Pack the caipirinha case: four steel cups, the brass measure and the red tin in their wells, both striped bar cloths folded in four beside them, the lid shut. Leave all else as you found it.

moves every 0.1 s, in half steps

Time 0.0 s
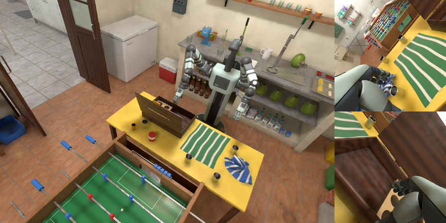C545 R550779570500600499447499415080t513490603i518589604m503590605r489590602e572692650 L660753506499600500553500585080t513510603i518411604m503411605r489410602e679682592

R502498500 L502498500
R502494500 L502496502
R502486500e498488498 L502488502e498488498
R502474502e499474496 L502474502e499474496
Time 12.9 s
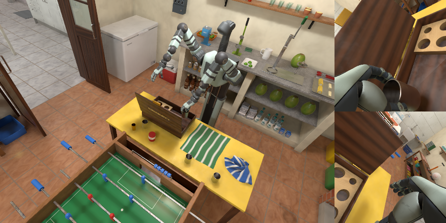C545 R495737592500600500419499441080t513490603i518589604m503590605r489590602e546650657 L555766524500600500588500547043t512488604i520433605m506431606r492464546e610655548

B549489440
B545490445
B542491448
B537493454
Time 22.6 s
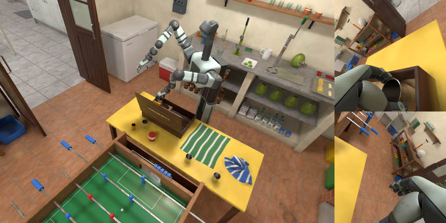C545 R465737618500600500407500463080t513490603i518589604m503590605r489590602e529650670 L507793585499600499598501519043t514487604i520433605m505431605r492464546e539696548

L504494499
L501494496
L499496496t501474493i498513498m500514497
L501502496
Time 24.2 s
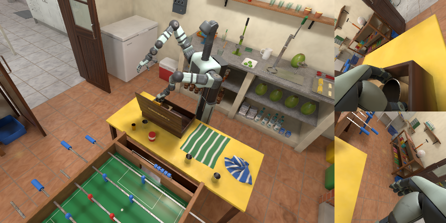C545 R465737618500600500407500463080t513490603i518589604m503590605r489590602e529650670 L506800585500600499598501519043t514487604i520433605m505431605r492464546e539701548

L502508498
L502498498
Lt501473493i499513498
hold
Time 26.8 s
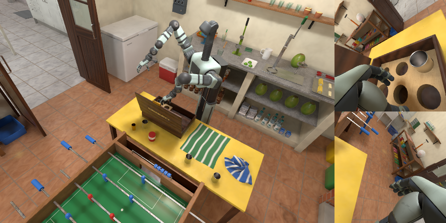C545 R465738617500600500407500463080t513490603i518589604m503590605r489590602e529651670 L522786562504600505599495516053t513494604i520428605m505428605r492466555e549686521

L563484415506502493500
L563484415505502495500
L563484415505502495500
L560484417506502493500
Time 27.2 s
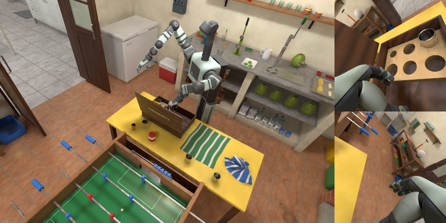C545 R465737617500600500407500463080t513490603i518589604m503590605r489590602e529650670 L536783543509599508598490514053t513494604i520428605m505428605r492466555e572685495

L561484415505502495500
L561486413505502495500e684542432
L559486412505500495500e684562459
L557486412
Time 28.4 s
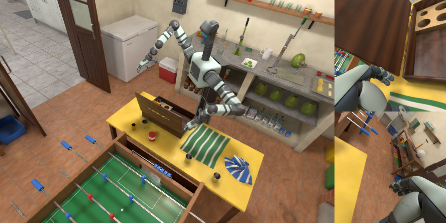C545 R465737617500600500407499463080t513490603i518589604m503590605r489590602e529650670 L571778482511598519594484529053t513494604i520428605m505428605r492466555e652725492

L494490401494476511500
L475484405489478512500
L462486408487478512500
L465500413486476509500
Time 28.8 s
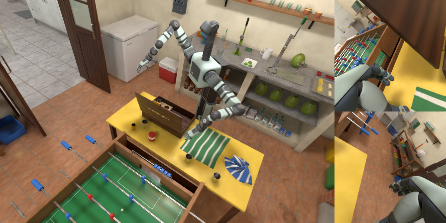C545 R465737617500600500407499463080t513490603i518589604m503590605r489590602e529650669 L566776460499599514589494546053t513494604i520428605m505428605r492466555e649722490

L480522418487470503500
L497540424488466500500
L510548435488468498500
L513548446491472496500
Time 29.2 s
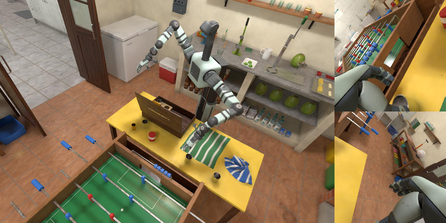C545 R465737617500600500407499463080t513490603i518589604m503590605r489590602e529650670 L565784442497600504576499566053t513494604i520428605m505428605r492466555e644718486

L512536462493478494500
L509524475495484495500
L504510491
hold
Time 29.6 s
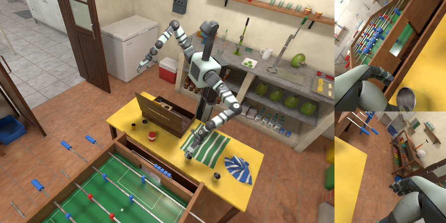C545 R465737617500600500407500463080t513490603i518589604m503590605r489590602e529650670 L566791436501600501567499574053t513494604i520428605m505428605r492466555e640715484

hold
hold
hold
L501498504
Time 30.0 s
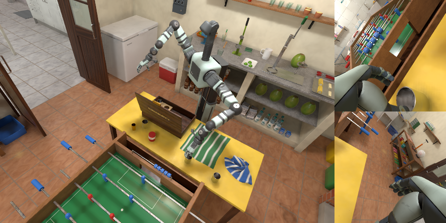C545 R465737617500600500407499463080t513490603i518589604m503590605r489590602e529650670 L566790436500600500567499574053t513494604i520428605m505428605r492466555e640715484

L499498506
L499498506
hold
hold
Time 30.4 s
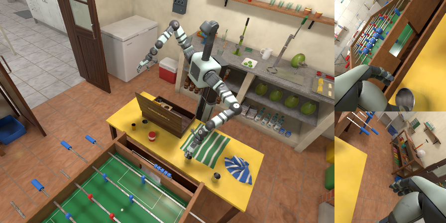C545 R465737617500600500407500463080t513490603i518589604m503590605r489590602e529650670 L566791436500600500567499574053t513494604i520428605m505428605r492466555e640715484

L507510504t500501501i500499500m500499500
L511524504t500505501i500495500m500495500
L511534504t500507500i500492500m500492500
L507536504t500506500
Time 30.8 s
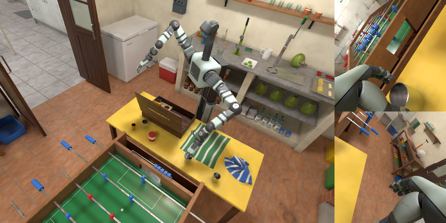C545 R465737617499600500407499463080t513490603i518589604m503590605r489590602e529650670 L568797436500600500567499574064t513499605i520422605m505422606r492466555e639715484

L504538503
L504534503
L504518503
hold
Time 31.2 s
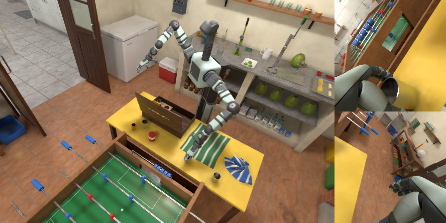C545 R465737617500600500407500463080t513490603i518589604m503590605r489590602e529650670 L568803436501600500567499574069t513501605i520420605m505420605r492466555e634712482

hold
hold
Lt500497500i500503500m500503500
Lt500494500i500507500m500507500
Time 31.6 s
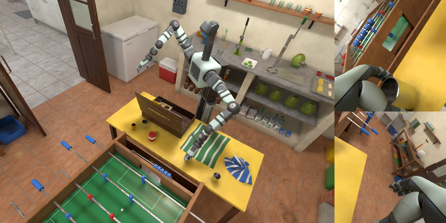C545 R465737617499600500407499463080t513490603i518589604m503590605r489590602e529650670 L568803436500600500567500574066t513500605i520422605m505421605r492466555e635712482

Lt500491500i500510500m500510500
Lt500490500i500511500m500511500
Lt500489500i500510500m500511500
Lt500491500i500505500m500505500
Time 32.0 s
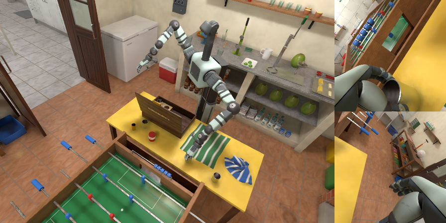C545 R465737617500600500407500463080t513490603i518589604m503590605r489590602e529650670 L568803436500600500567500574045t513491605i520433605m505432606r492466555e635712482

Lt500501500i499500500m500501500
Lt500490499i499504499m500505498r500500499
Lt501479496i499510498m500511497r500500497
Lt502471494i499514498m500514496
Lt502473494
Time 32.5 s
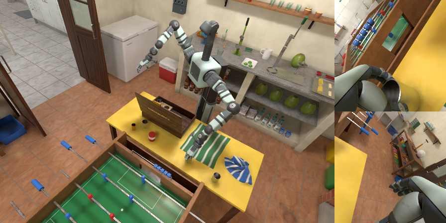C545 R465737617500600500407500463080t513490603i518589604m503590605r489590602e529650670 L568803436500600500567500574043t513489605i520434605m505433605r492466553e635712482

Lt502471493i499516498m500517496r500500498
Lr500500498
Li498515497r500500498
hold
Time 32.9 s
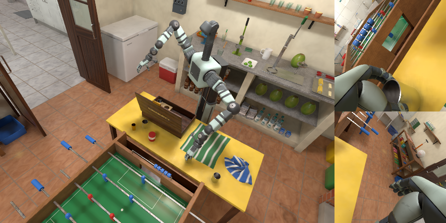C545 R465737617500600500407499463080t513490603i518589604m503590605r489590602e529650670 L568803436500600500567500574042t513489605i520436606m506434605r492466551e635712482

L500482502t501475494i498512497m499513496r500500498
L500456502t501477495i499510498m499512497
L494434519500506502500t501478496m500511497r500499498
L484422548500520502500t501479496
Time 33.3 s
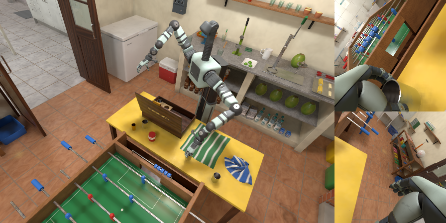C545 R465737617500600500407500463080t513490603i518589604m503590605r489590602e529650670 L567793439499600501570500571042t513490605i520436605m505434605r492466549e641716485

L477420569498530500500r500499499
L473422578496536499500
L479434583498536502500
L487444591500538502500t501475495i499511498m499512497r500499499
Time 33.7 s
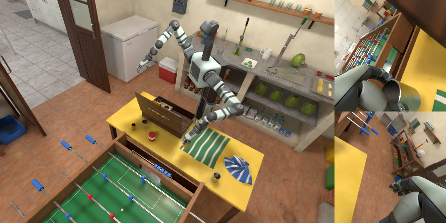C545 R465737617500600500407500463080t513490603i518589604m503590605r489590602e529650670 L561777457499600499587502550042t513490605i520436605m505434605r492465548e647721488

L502458597500538502500
L520474600501536504500
L528488602504536503500e536538534
L525496605504536503500
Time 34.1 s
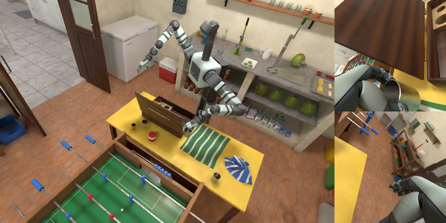C545 R465737617499600500407499463080t513490603i518589604m503590605r489590602e529650670 L565772478496600500597504524042t513490605i520436605m504434605r492464547e654727495

L511498604504536501500
L493496601502538498500
L476496597502538498500
L461496598502536498500
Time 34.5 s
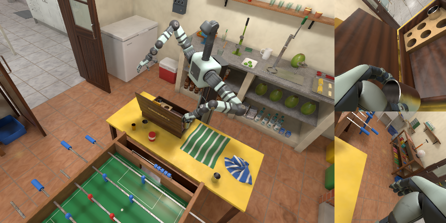C545 R465737617500600500407499463080t513490603i518589604m503590605r489590602e529650669 L562772500497600502600503495042t513490605i520436605m504434605r492464547e654727495

L457498597501536496500
L455502597500536498500
L455504597500536500500
L455504597500536500500
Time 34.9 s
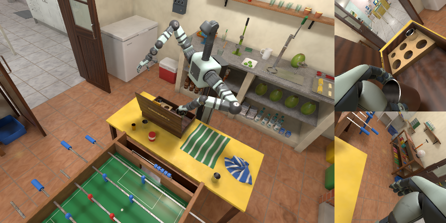C545 R465737617500600500407500463080t513490603i518589604m503590605r489590602e529650669 L551773522499600502595501467042t513490605i520436605m504434605r492464547e637712483

L455506597500536500500
L453508597500536500500
L451510598500534500500
L451510600500534500500
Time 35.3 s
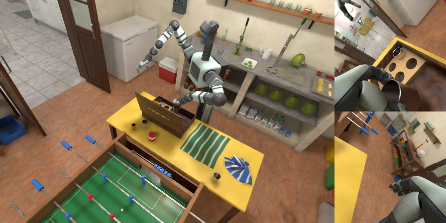C545 R465737617500600500407500463080t513490603i518589604m503590605r489590602e529650669 L541775543501600501582500443042t513490605i521436605m504434605r492464547e604693480

L451510600498536502500
L453510598500536502500e371492551
L456512595500534502500e385504560
L456514593500534502500e397508564
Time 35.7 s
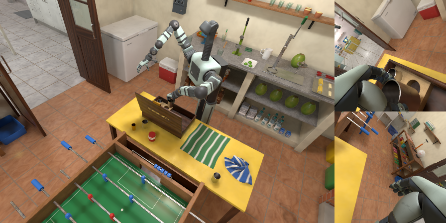C545 R465738617500600500407500463080t513490603i518589604m503590605r489590602e529650670 L529778565500600500563500423042t513490605i521436605m504434605r492464547e574689492

L466522575500528502500e422518553
L481536543500516500500
L492544517
L500544502t500476495m501512497
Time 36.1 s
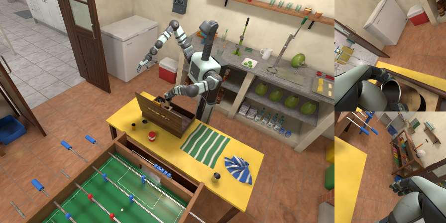C545 R465738618500600500407500463080t513490603i518589604m503590605r489590602e529650670 L525786574501600500555499416042t513490605i521436605m504434605r492464547e561695501

L502532498
L502512498500500502500
hold
Lt502477496i498510498
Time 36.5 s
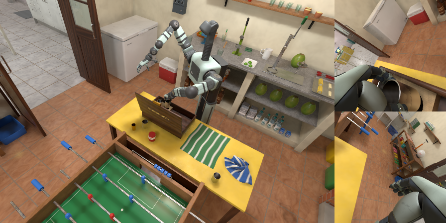C545 R465737617500600500407499463080t513490603i518589604m503590605r489590602e529650670 L525789574500600500555500416042t512490604i521436605m506434606r492464547e560698501

hold
L502498498
hold
L505500497
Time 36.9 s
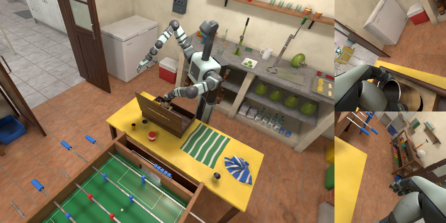C545 R465737617500600500407500463080t513490603i518589604m503590605r489590602e529650670 L525789573500600500555500416042t512490605i520436605m506434606r492464547e560698501

L505498495
L503498496t502475495i498511498
hold
hold
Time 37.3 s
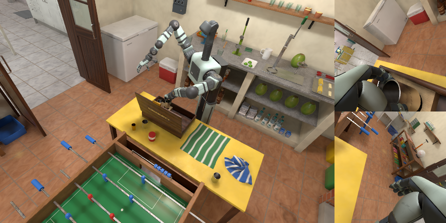C545 R465737617500600500407500463080t513490603i518589604m503590605r489590602e529650670 L525789573500600500555500416042t512490604i520436605m506434606r492464547e560698501

hold
L500500500
L498502498
L498504498
L500508498
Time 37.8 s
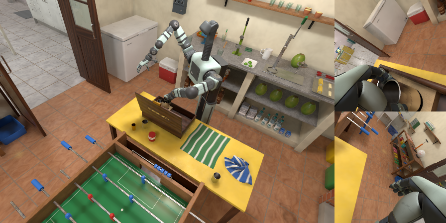C545 R465737617500600500407500463080t513490603i518589604m503590605r489590602e529650670 L525790572500600500555500416042t512490604i520436605m506434606r492464547e560698501

L502510498
L502510500
L502510500
L502510500
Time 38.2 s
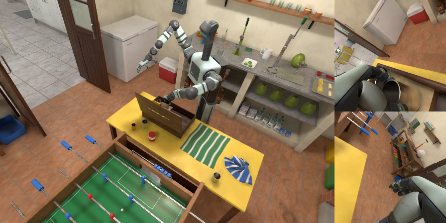C545 R465737617500600500407500463080t513490603i518589604m503590605r489590602e529650670 L525793572500600500555500416042t512490604i520436605m506434606r492464547e560700501

L502508500
L502510500
L502510498
L504510499
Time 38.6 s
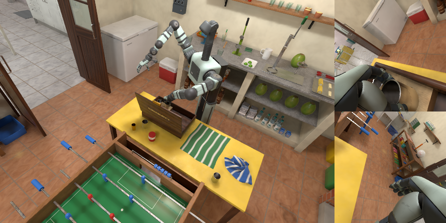C545 R465737617500600500407500463080t513490603i518589604m503590605r489590602e529650670 L525795572500600500555500416042t512490604i520436605m506434606r492464547e559702501

L502510498t503476495i499511498
L502510500
L504510501
L504510501
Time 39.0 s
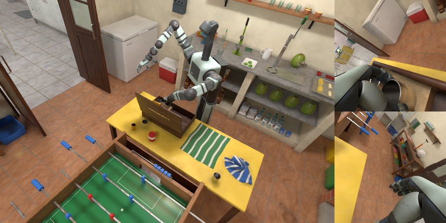C545 R465737617500600500407500463080t513490603i518589604m503590605r489590602e529650670 L525798572500600500555500417042t513490604i520436605m506434606r492464547e559704502

L502510498
L502510498
L504510501
L504510501
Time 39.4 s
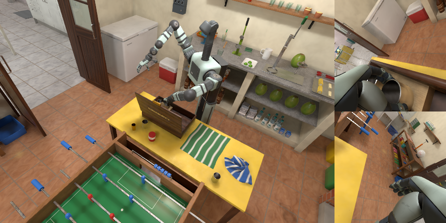C545 R465737617500600500407500463080t513490603i518589604m503590605r489590602e529650670 L524800572500600500555500416042t513490604i520436605m506434606r492464547e558706502

hold
L502498500t502477496i499510498
hold
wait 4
Lt502477496m499511497
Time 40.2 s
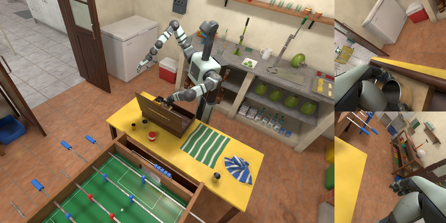C545 R465737617500600500407500463080t513490603i518589604m503590605r489590602e529650670 L524801572500600499555500416042t513490605i520436605m506434605r492464547e558706502

L504500499t501489499i499505500m500506499
Lt500501500i500499500m501500500
Lm501499500
Lt500501500
Li500499500m500499500
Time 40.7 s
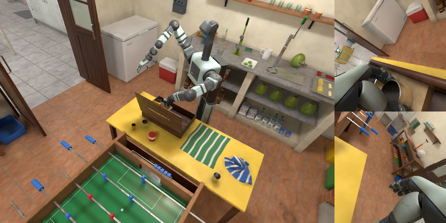C545 R465737617500600500407500463080t513490603i518589604m503590605r489590602e529650670 L525801572500600500555500416046t513492605i520434605m506432606r492464547e558706502

Lt500501500i500499500m500499500
Lt500505500i500494500m500495500r500500501
Lt500507500i500491500m499491500r500501504
Li500491500
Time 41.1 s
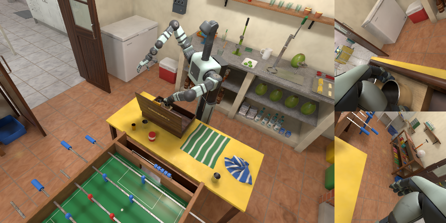C545 R465737617500600500407499463080t513490603i518589604m503590605r489590602e529650670 L525801572500600500555500416055t513496605i521429605m506427606r492465548e558706502

Lr500501505
Lm500499500r500501504
Li499499500r500501504
L502482500
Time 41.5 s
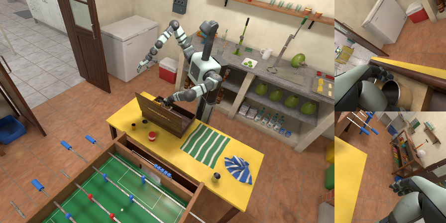C545 R465737617500600500407499463080t513490603i518589604m503590605r489590602e529650670 L525801572500600500555500416063t513499605i520423605m505423606r492466554e558706502

L502458500
L514448480500494500500
L530452453496482499500t500499500
L543460429494472499500
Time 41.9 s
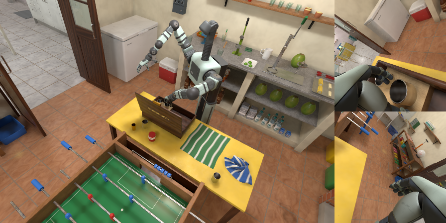C545 R465738618500600500407500463080t513490603i518589604m503590605r489590602e529650670 L527791567500600498560499420063t513499605i520423605m505423606r492466555e564698498

L550472418494466499500e581480443
L553478413494464499500
L553480413494464499500
L552482415493466496500
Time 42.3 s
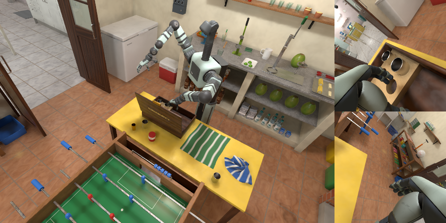C545 R465737617500600500407500463080t513490603i518589604m503590605r489590602e529650670 L539786548502600495579495439063t513498605i520423605m505423606r492466555e584694486

L550484416495466497500
L548484416495464497500
L549486412495464497500
L549490410496466497500e642548493
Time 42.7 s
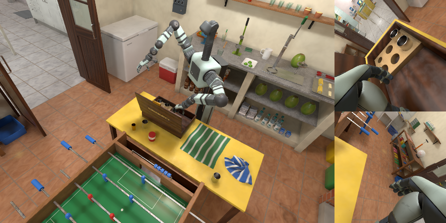C545 R465737617500600500407500463080t513490603i518589604m503590605r489590602e529650670 L550782529506599492593491463063t513498605i520423605m505423606r492466555e611695480

L550492408496464497500e647584508
L548494408496464499500
L545496409496466499500
L546498407498466498500
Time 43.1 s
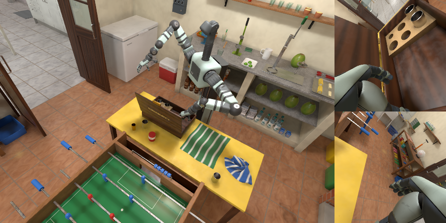C545 R465737617500600500407499463080t513490603i518589604m503590605r489590602e529650670 L561781509509599493599490489063t513498605i520423605m505423606r492466555e642720486

L547500403498464498500
L547502402496464499500
L549504404498464500500e544516536
L552504409498464500500e537500528
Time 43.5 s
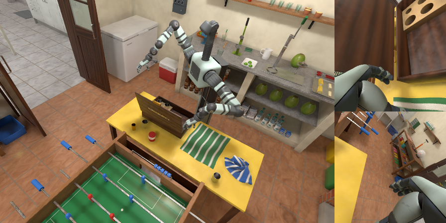C545 R465737617500600500407500463080t513490603i518589604m503590605r489590602e529650670 L571782488511599496598490516063t513498605i520423605m505423606r492466555e654731496

L552502407498462500500
L551502411498464500500
L553504411500464502500
L553506413500464502500
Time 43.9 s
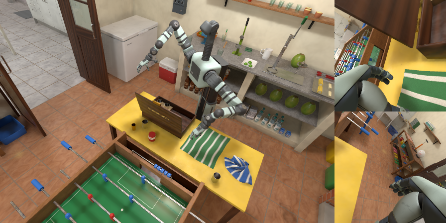C545 R465737617500600500407500463080t513490603i518589604m503590605r489590602e529650669 L583783468511599500590490543063t513498605i520423605m505423606r492466555e660732501

L552504415498464502500
L553504413498464502500e501508504
L549506414499464504500
L545506411499464504500
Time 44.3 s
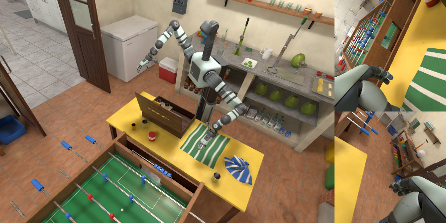C545 R465737617500600500407500463080t513490603i518589604m503590605r489590602e529650669 L595785448509600503575492566063t513498605i520423605m505423606r492466555e660733502

L543506409497464504500
L541508410497466504500
L540508408497466504500e474494476
L538508406495464505500
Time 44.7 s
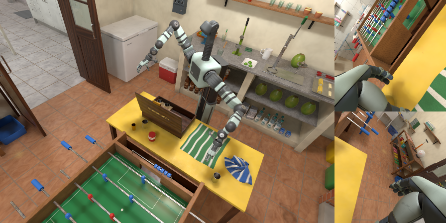C545 R465737617499600500407499463080t513490603i518589604m503590605r489590602e529650669 L604788427505600504554494584063t513498605i520423605m505423606r492466555e656731498

L536508407495464505500
L535508411497466504500
L532506417497468504500
L527504430495474503500e450480467
